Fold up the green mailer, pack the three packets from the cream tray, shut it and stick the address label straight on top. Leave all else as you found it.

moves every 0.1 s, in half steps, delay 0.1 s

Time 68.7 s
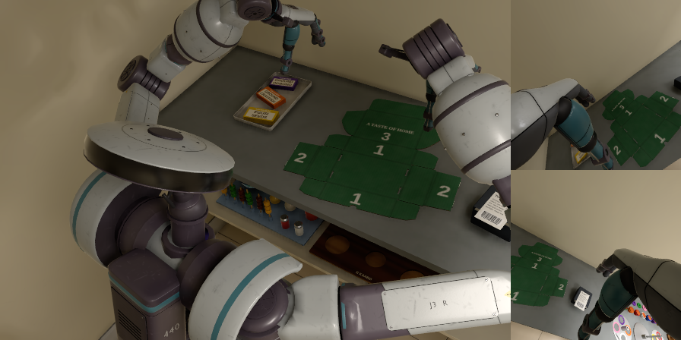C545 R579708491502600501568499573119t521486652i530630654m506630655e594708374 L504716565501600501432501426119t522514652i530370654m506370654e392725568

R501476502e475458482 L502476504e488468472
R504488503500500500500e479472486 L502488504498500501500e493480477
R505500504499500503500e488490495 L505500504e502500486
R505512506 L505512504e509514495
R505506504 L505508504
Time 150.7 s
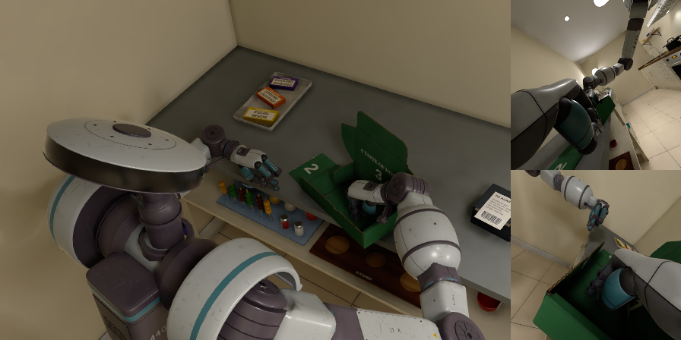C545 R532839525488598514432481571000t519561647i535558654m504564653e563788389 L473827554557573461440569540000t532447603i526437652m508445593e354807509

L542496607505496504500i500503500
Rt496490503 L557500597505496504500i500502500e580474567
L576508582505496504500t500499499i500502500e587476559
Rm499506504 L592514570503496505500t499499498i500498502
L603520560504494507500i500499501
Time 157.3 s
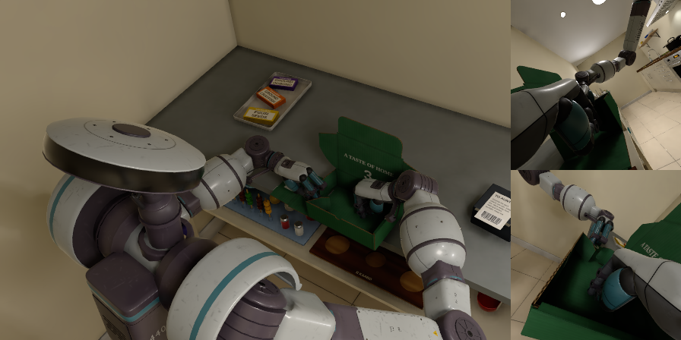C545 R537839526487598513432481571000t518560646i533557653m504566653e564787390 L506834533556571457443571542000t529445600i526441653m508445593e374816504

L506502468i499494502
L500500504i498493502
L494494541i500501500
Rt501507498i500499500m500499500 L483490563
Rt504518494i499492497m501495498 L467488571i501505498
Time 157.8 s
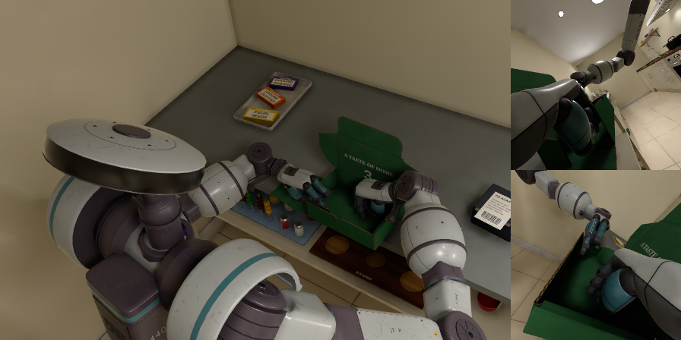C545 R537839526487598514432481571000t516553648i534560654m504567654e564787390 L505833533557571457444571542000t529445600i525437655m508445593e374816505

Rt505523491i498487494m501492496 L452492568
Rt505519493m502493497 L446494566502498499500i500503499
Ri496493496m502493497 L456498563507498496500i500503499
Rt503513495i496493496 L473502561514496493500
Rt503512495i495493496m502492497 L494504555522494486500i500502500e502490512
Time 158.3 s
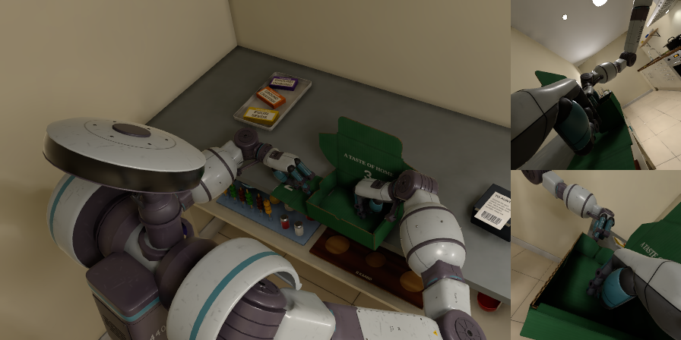C545 R537839526487598513432481571000t520564646i535556652m504566653e564787390 L495831548559571460445571544000t529445600i526442653m508445593e371812510

Rt503512495 L509504552528492481500e507496505
Rt502507498i495495498m501494498 L522504543528492481500i500500501e516504501
Rt501500500i497499500m501496499 L534510527524494485500
Rt500493502i498502501m501498500 L545510508516496492500i500499500
Rt500488503i500505502m501500500 L551508485509498495500
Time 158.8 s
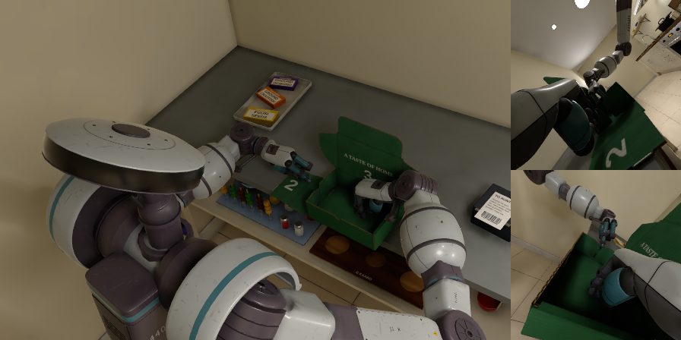C545 R537839526488598514432481571000t519565647i533558653m505568654e564787390 L499833558570568478452568555000t529446600i526441653m508445593e375812510

Rt499488504m500500501 L551508464
Rt499489503i501505502 L551506451i500499500
Rt499489503i502506502 L553500455
Rt498489503 L559502465
Rt498489503i503507502 L565502482i499498501
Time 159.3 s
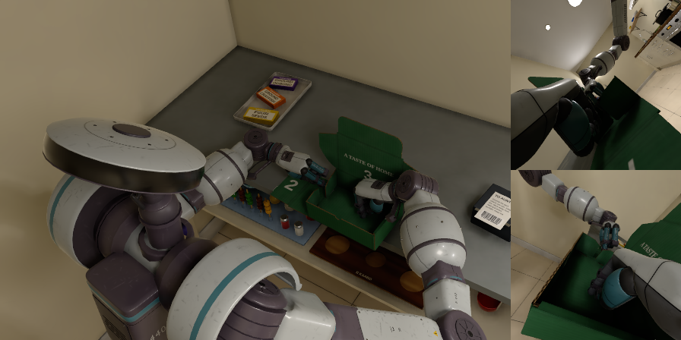C545 R537839526487598514432481571000t518562646i532558653m505567654e564787390 L512833549571567480452567557000t529446600i526441653m508445593e382816506

Rt497489503m500502502 L568504496
Ri503508503 L545504504
Rt497489503i503508503 L494502501
Rm499502502 L447498502
L430494513e440496497
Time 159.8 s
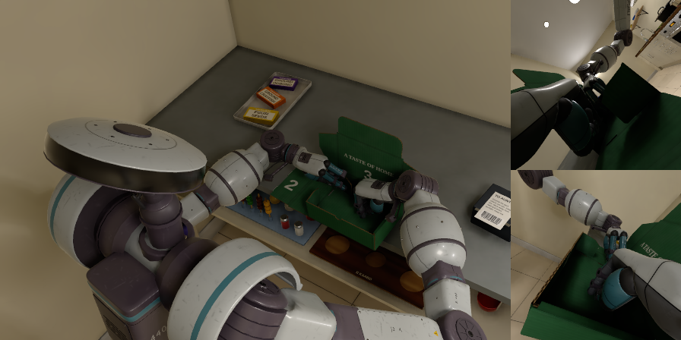C545 R537839526487598514432481571000t518561646i533558653m505567654e564787390 L520834548571568480452567557000t529446600i526440654m508445593e385816506

L432488521497498499500e445490503
L434486521492500502500i500501500e448490504
Rt501507498i500499500m501498500 L427484506484500504500e444494495
Rt504518494i499491497m501494498 L418476486475500504500e431498484
Rt505523491i498487494m501492496 L408470466468498503500
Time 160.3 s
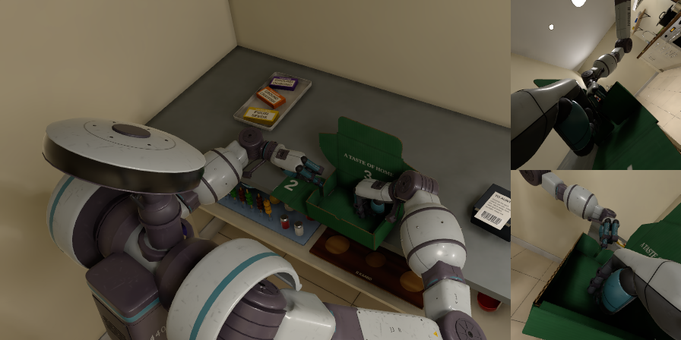C545 R537839526487598514432481571000t517557647i535559654m504567654e564787390 L499829550570567475450571550000t529445600i526441654m508445593e370814506

Rt505519493i497489494m501492496 L406472456463498503500
Ri495493496 L405488455465492498500
Rt503513495 L406512458469484487500
Ri495492496 L406544461473474474500
Rm502492497 L407566464476464463500
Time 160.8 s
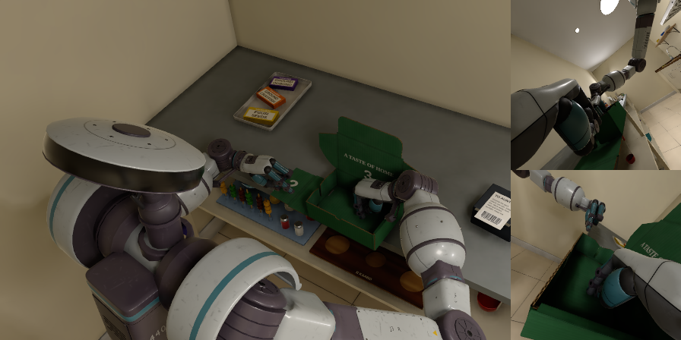C545 R537839526487598513432481571000t520566646i535557652m504566653e564787390 L475827539578553466452585524000t529445600i526440654m508445593e350818485

Rt502506497i496494497m502494497 L425568473482464464500e489540348
Rt501500500i496498499m501496499 L459544485e500522412
Rt500493503i497502501m501498500 L490516498498492492500e504506473
Rt499488505i499505503m501500501 Le504502498
Rt499488504
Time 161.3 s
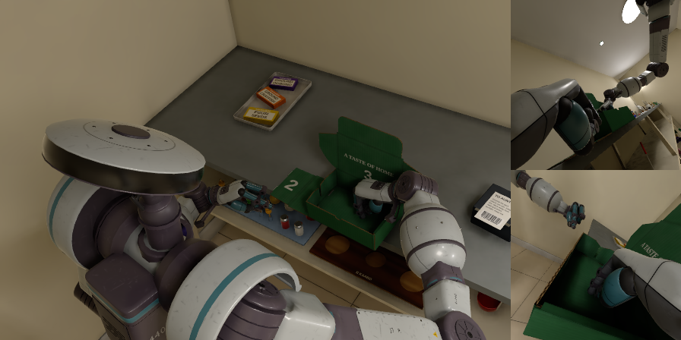C545 R537839525487598513432481571000t519564647i533559653m505567654e564787390 L466835536590537477464593510000t529445600i526440654m508445593e349824465

Rt499488503i501504502m500500501
Rt499488503i501505501 Lt500500507i499492502m500500504
Rt498489503i502505501m500501501 L503500501t498508533i498475505m499499522
Ri502506501 Lt495536551i500454505m498475548
Rt497489503i503506502m499502502 L503502501t494558542i503445499m498435553
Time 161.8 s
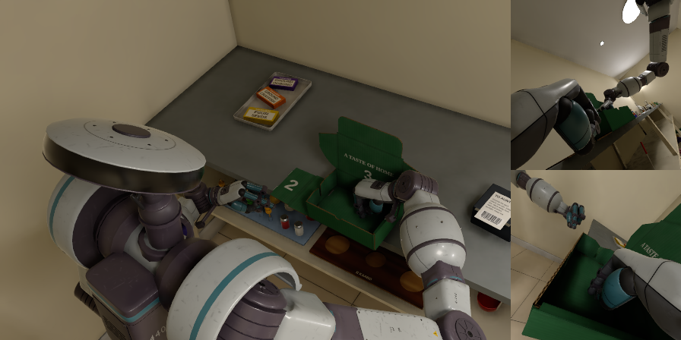C545 R537839526487598513432481571000t519562646i533559653m505566654e564787390 L466835536590537477464593509000t528449623i524423658m508446609e349824465

Rt497488503 Lt495557517i505462496m499437534
Rt496488503i503507503 Lt498530502i505477495m500459510
Rm500503502 Lt499513498m500480500
Lt499506499m500489500
Rt497490503
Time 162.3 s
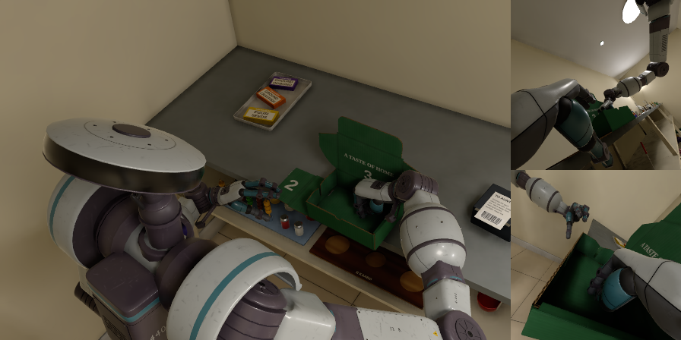C545 R537839526487598513432481571000t518559646i534559653m505566654e564787390 L466835536590537477464593509118t522511653i530371654m506374654e349824465

Rm499502502 Lt500497501i500503501m500501500
Rt499499500i501504501m499501501 L500526496498496496500t500493501i500507501m500506500
Rt502511496i499497499m500497499 L495562487498492492500t500490501i500510501m500509500
Rt504521493i498490496m501494498 L496588479496488488500t500489500i500510500m500510500
Rt505523492i498488495m501493497 L497590481497486486500t500496500i500505500m500510500
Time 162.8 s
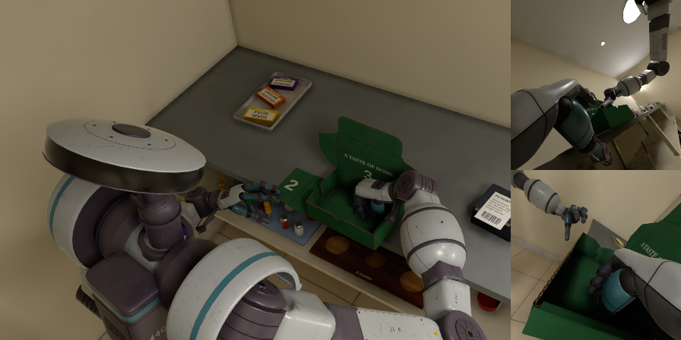C545 R537839526487598513432481571000t517556647i534559653m504566654e564787390 L465842534592534479467594508104t522504653i530380655m506378655e353826459

Ri497489495m501493497 L503584487498486488500t500496500i500503500m500505500e543516469
Rt504516494i496494497 L506580495499488489500t500499500i500499500m499500500e542514485
Rt504514494i495493496 L513570504498490492500t500491501i500504501m500501500e545512499
Rt504514494 L517566507498492492500t500499500i500501500m500502500e548512507
Rm502492497 L526546516499494494500t500499500i500499500m500501500
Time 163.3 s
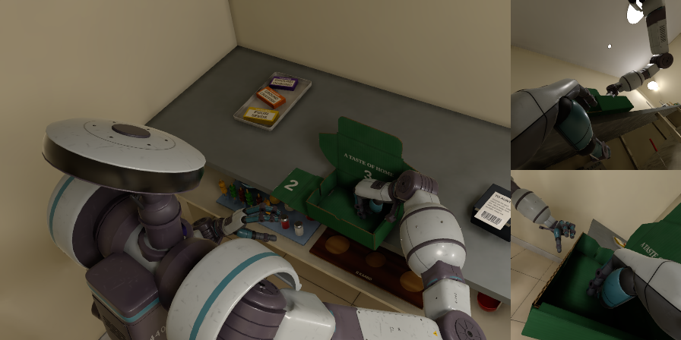C545 R537839526487598513432482571000t519564647i533556652m504567653e564787390 L467863533597522489478598502089t522495654i530386655m506385655e365830455

Rt503509496i497494497m502493497 L533528521499496498500t500492500i500504500m500503500
Rt502503499i498498499m501495499 L539508527t500501500i500500499m500501500
Rt501496501i498502501m501498499 L540494529t500501500i500498500
Rt500489503i499506503m500500501 L533480526498498501500t500505500i500499500
Rt500489503i500506503 L524468517496498502500
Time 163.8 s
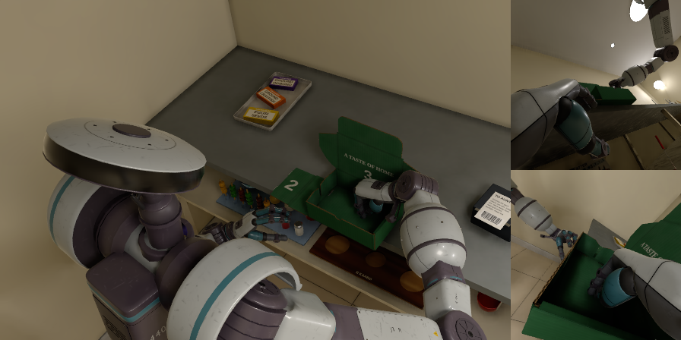C545 R537839526487598513432482571000t518562647i532558653m505567654e564787390 L476864539597521491479598501089t521495654i530385655m506387655e374831461

Rt500490503i501506502m500500501 L514458506488498502500e486500482
Rt500491503i502506502m500501501 L509452500476496501500e476500467
Rt499491503 L507454492463494503500
Rt499491502i503506501m500502502 L507456487454492503500t500502500i500499500m500501500
Ri503507502m499502502 L510458481450492503500t500499500i500502500m500502500
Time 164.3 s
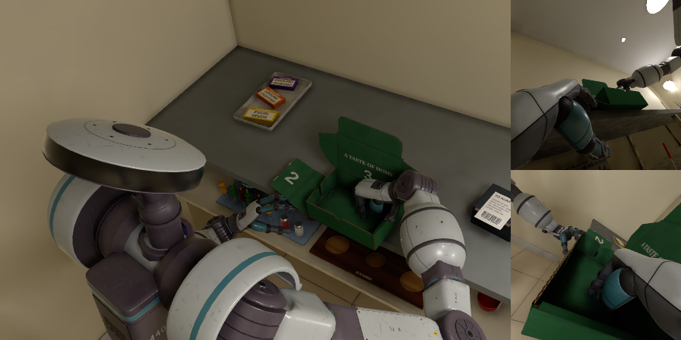C545 R537839526487598514432482571000t517560647i532558654m505567653e564787390 L478854538597521490477596482089t521497654i530387655m506388655e369831452

Rt498491502m499502502 L512458480448494504500t500498499i500501499
Rt498491502i503508502 L517454480451494505500
Rm500503502 L519452484454496508500t500501500i500498500m500501500e454488467
Rm500503502 L519458485463502508500t500491501i500505500m500506500e448484495
Rm499503503 L519464493472508510500t501480500i500512500m500510499
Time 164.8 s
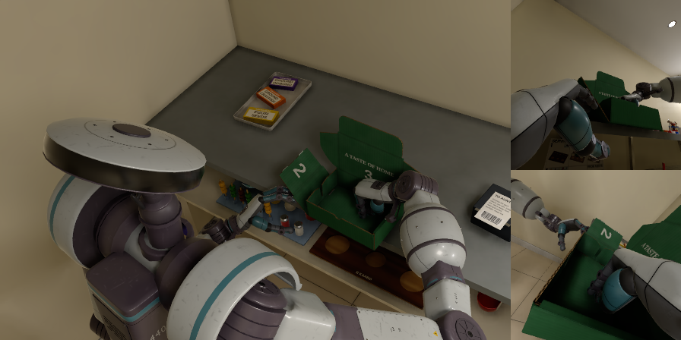C545 R537839526488598514432481571000t516553648i534559654m504568653e564787390 L482842533596522483472577442081t521494654i529395655m506391655e358829443

Rt501505499i501502500m500499501 L516472496479510511500t501470497i500518498m500512498
Rt503515496i499494498m501495499 L514476497482510509500t501474496i500517498m500511498
Rt505524492i498489494m501493497 L517482494486502503500t500489498i500507499m500504500
Rt505521493 L518484491487494497500t499513502i500489501m500493501
Rt505518493i496494496m501493497 L519490485488484495500t499530503i501474502m500484502
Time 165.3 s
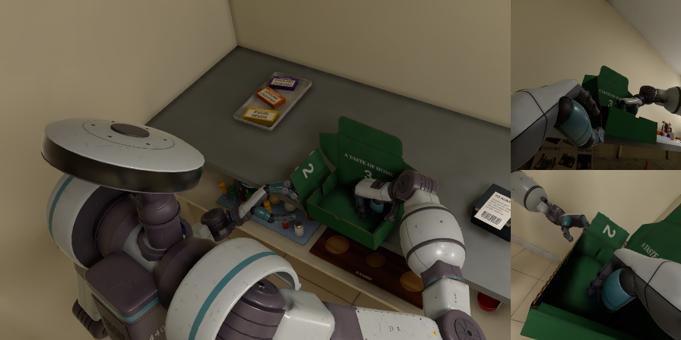C545 R537839526487598513432482571000t518562647i534553651m504567653e563787390 L485836532594524476466565432041t522468652i529412653m506402654e351826448

Rm502492497 L520488487491478491500t499529501i501475501m500485501
Rt504513494 L520490487490476489500i501481499
Rt504513495i496494497 L520486490490476489500t500500499i501496500m500504500
Rt503512495i496494497 L519474493490480494500t500498500i501498500m500503500e527504443
Rt502506498i497498499m501494498 L517462498489482501500t500496500i501499500m500501500
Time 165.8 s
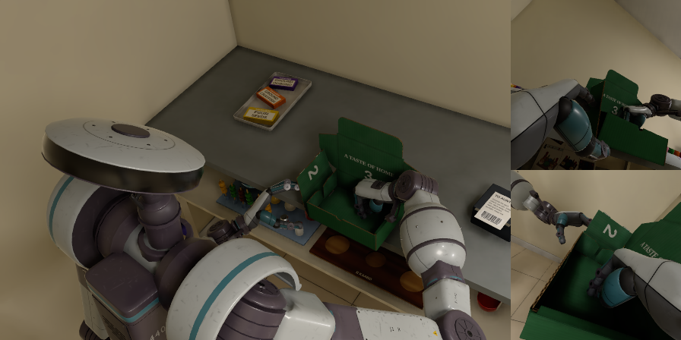C545 R537839526488598514432482571000t519565647i533555651m504567653e563787390 L489832530598515491483561422084t521493653i530386654m506391655e360829431

Rt501499500i498501501m501496499 L514460502491486505500t500497500i500504500m500501500
Rt500492502i500504502m501498500 L513464504496488505500i500506500m500503500
Rt500489503i501506503m501500501 L512480505500492504500i500506500
Rt500489503m500500501 L508490503t500499500i500501500m500500499
Ri502506502 L503500501t500500501i500503500m500501500
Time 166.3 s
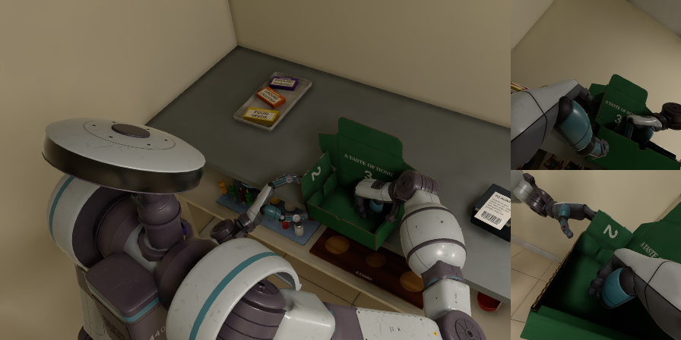C545 R537839526487598514432482571000t518561647i532557653m505568654e564787390 L492824530598519501490557418077t521490653i530391654m506394654e358828430

Rt499491503i502507502 Li500504500
Rt499491502i503507502m500501501 Li500505500
Ri503508502m500502502 L504500503502500499500
Rt498490502i503508503 L508496503504496500500
Ri503508503m499503502 L512494505509494500500i500504501m500502500
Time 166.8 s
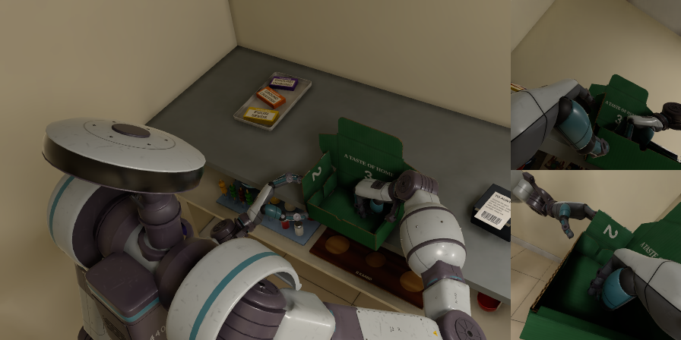C545 R537839526487598514432482571000t518560646i533557652m504567653e564787390 L492824531598518501490557419075t521490654i529395654m506394655e360828429

L513494504515496499500t500498500i500504501m500505500
Rt498492502i503508503 L514496506520502499500t500496499i500505500m500505500
L513498504524508499500t500492500i500504500m500505500
Rt501505500i501501501m500499501 L513498503527516504500t500497500i501503500m500504500e500506543
Rt504516495i500494498m501494498 L513498500528526510500t500496500e464500584
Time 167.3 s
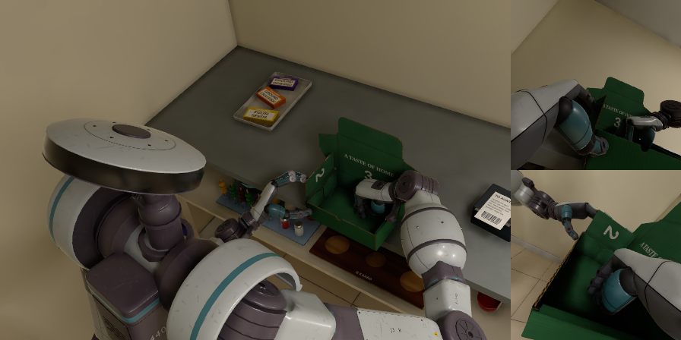C545 R537839526487598514432482571000t515552648i534559653m504568654e564787390 L495822531599517503490570429063t521485654i529401655m506401655e368830428

Rt505524492i498489495m501491497 L515498499527534518500t500496499i500504499e438494620
Rt505520492 L517496498526538520500e433484636
Rt504516494m502492497 L518498495525538523500t500494499i500505499m500503499e434474647
Rt504514494i496494496 L520496494524538524500e439464653
L520500494521538527500t499495500i501504500e447454655
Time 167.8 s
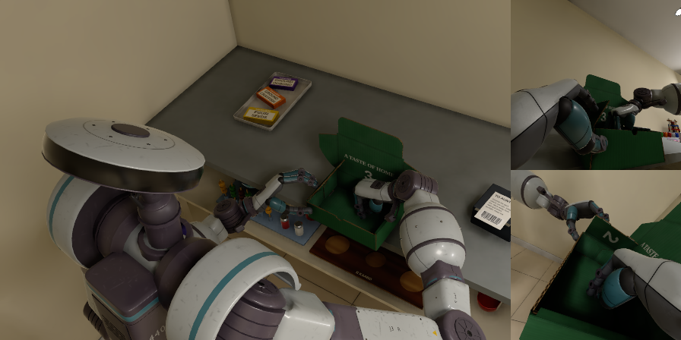C545 R537839526488598514432482571000t520564647i535555652m504566654e564787390 L498822529592533481462580453057t522482653i529404654m506404654e353826461

Ri495493496 L521502496518538531500t499495500i500503500m500502500
Rt503512495i496494497 L521506498515534537500
Rt502505498i497497499m501495498 L521510498509528543500
Rt501499500i498500501m501497499 L519512497509520547500t499496500i500502500m500503500
Rt500492502i499504502m501499500 L517512498510514549500t498497500
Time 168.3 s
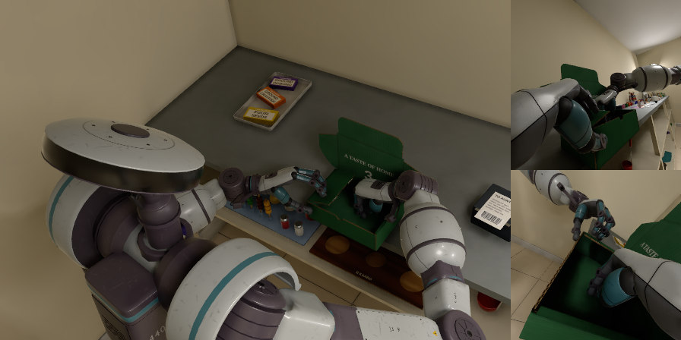C545 R537839526488598514432482571000t519565647i533557652m505567654e564787390 L501824527570561463430568478051t523478653i529408654m506405654e343807501

Rt499489504i500506503m500500501 L513512500512506550500i500502500
Rt499489503i501506502 L511508499516502548500t498497499i500502500m500503500
Rm500501501 L509508500519498546500t499496499i500503500m500504500
Rt499490503i502506502 L509506500521498541500t499495499i500503500
Rt498490503 L507506501521498536500t499497500
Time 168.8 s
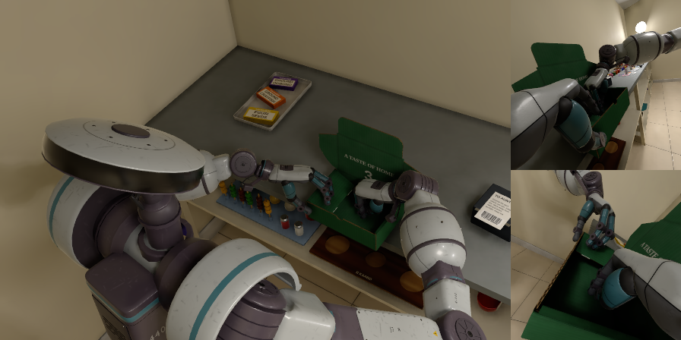C545 R537839526487598513432482571000t518562647i532557653m505567654e564787390 L502827526538588471408536488044t523474652i529412654m506407654e346788526

Ri503507503m500502502 L503504501519502528500t498502500i500496500m500499500
Rt498490502m499502502 L499504503516506523500t498509501i500489501m500494501
Rt497490502i503508502 L497504504515508519500t498512501i500487501m500491501
Rt497490502i503508502 L497506504515508517500m499492500
Rm499503502 L496506502515508515500m499495500
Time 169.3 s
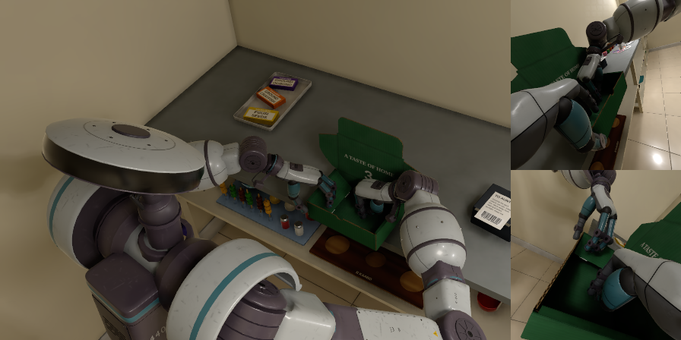C545 R537839526487598513432482571000t518560646i533557653m504566653e564787390 L501828527518597485402517495061t522482653i529401655m506400655e353787531

L496506502515510515500t500494500i500504500m499500500
L499504503515516515500m499500500
Rt499498501i501504502 L503506505516522514500i500505500m500501500
Rt502511497i499496500m500498500 L505506509517528511500t500499500i500501500
Rt504521493i498490496m501494498 L506508511517532511500t500496499i500503499m500502500
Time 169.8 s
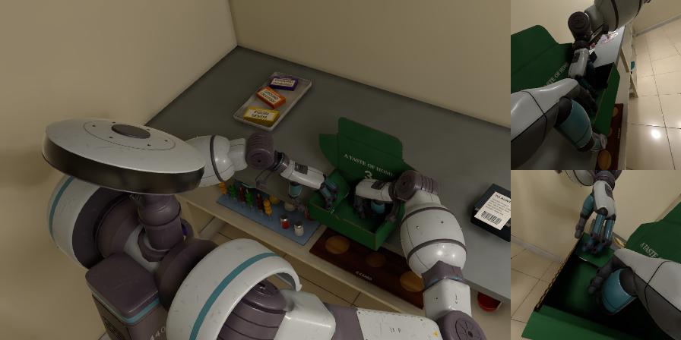C545 R537839526487598513432482571000t516554648i534560654m504567654e564787390 L500829528505600500401505513057t522478653i529405655m506396654e359784535

Rt505523492i498488494m502493497 L507508510515534512500
Rt505518493i497490495m502493497 L510508511512534514500
Rt504515494i496494497 L512508510506530520500
Ri495493496 L512508510501524524500
Rt504514494 L512508510499518523500
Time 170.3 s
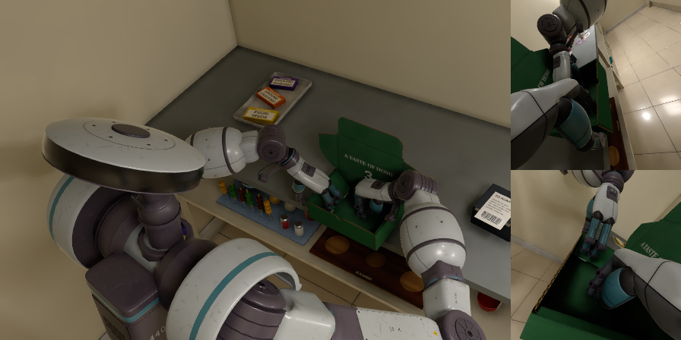C545 R537839526487598513432482571000t520563647i535555652m505567654e564787390 L501830530495600508408492537052t522475653i529407654m506397654e370781541

L510508506498512521500t500498500i500502500m500503500
Rt503510496i497494497m501493497 L505508506498506514500
Rt502503499i498498499m501495499 L503508505500502509500t500498500m500503500
Rt501496501i498502501m501498500 L501508506503500505500i500501500
Rt500489503i499506503m501500501 L503506505t500499500
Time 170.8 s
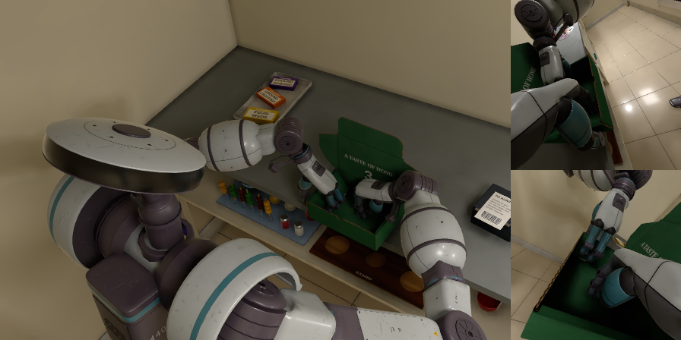C545 R537839526488598514432482571000t519563647i533557652m504567654e564787390 L502832531483598509413481545048t522473653i529409654m506400654e378780543

Ri500506503m500500501 L503506505502500504500
Rt500490503i501506502 L503506505
Rt500491503i502506502m500501501 L503506505502498504500
L501508506502498504500
Rt499491502i503506501m499502502 L503508505503500505500
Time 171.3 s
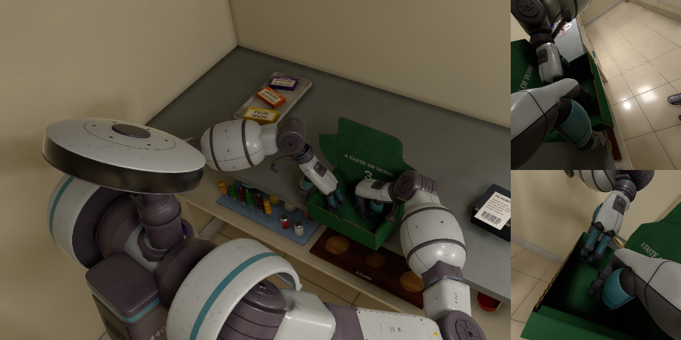C545 R537839526488598514432482571000t517560647i532558654m505567653e564787390 L502833532481598510413478544047t522472653i529409654m506401654e380780543

L503506505
Ri503507502 Lt500498500i500503500m500503500
Rt498492502 L500504504
Rt498492502m499503502 Lt500498500
Rm499503503 Lt500498500i500503500m500503500
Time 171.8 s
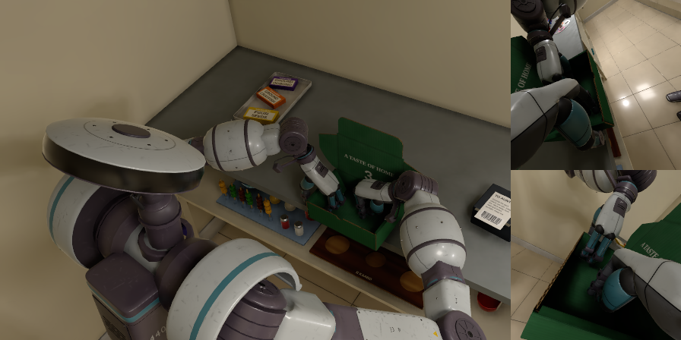C545 R537839526488598514432481571000t517558646i533557653m504567653e563787390 L502833533479597511414476544044t522471653i530410654m506402654e381780543

Ri503508502 Lt500498500
Lt500498500i500503500m500503500
Rt501500501i501504501m500502502 Lt500498500i500503500m500503500
Rt503511498i499496499m501498500 Lt500498500i500503500
Rt505521493i498490495m501494498 L499502503496500497500t500498500i500503500m500503500
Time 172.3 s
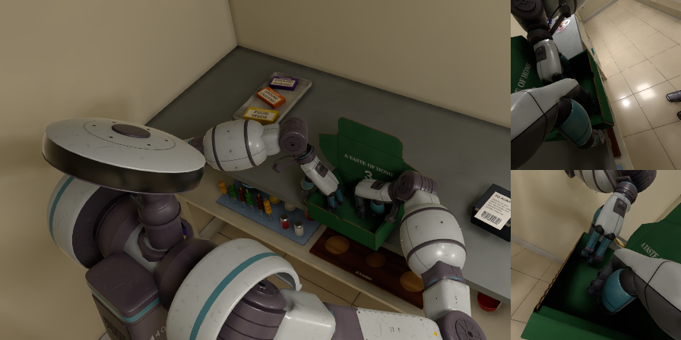C545 R537839526488598514432482571000t516553648i534559654m504567653e564787390 L502833533479597511413476544039t522468653i530412654m506404655e381780543

Rt505522492i498489494m501493497 L496502505494500488500t499498499i500504499m500503499
Rt505519493i496490495m501493497 L494502505490500480500t499498499m500504499
Ri495493496m502493497 L492502506488500477500t500498500
Rt503513494 L492500506487500475500i500503500
Rm502492497 L494502505489500479500
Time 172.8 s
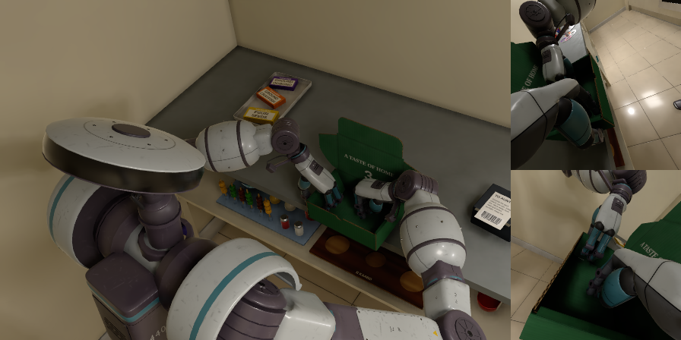C545 R537839526487598513432482571000t520565647i534556652m504567654e563787390 L501833533492600504411491545034t522465652i530414654m506408654e371781541

Rt504512494i496491495 L497502504494500488500t500499500i500504500
Rt503512494 Lt500499500m500502500
Rt502506497i497495498m501494498 Lt500499500
R503502501500500500500t501500500i497501501m500496499 Lt500498500i500504499m500502500
Rt499493502i498504502m500499500 Li500504499m500502500
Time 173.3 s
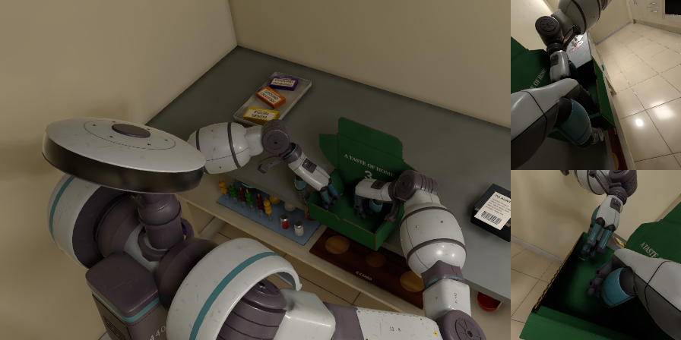C545 R537839526487598514432481571000t520564647i534556652m505567654e564787390 L501833534499600501411499545031t522464652i530415655m506409654e368782540

Rt499488504i499506503m500500501 Li500504499m500502500
Lt500498500i500504500m500502500
Rt499489503i501505502 Lt500496499
R499506498 L499502498t500494498i500505499m500503499
R497514495497500499500t499490502i502505501m500501500 L497502499498500496500t501493498i500506498
